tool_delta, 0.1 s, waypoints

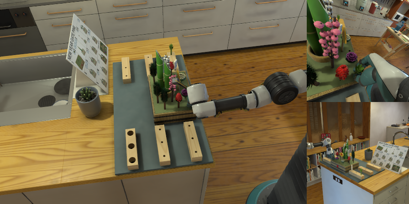R 115 946 845, -27 96 11, 52 5 85, 1, tips 15 37 124, 24 56 126, 6 50 123, -10 43 56, -22 41 51. Base. Camera 1054, -4 74 67, 100 6 0

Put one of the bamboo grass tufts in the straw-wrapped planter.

R500500500500500500505t501497500i500503500m500504500r500500500l501498502 B500501500
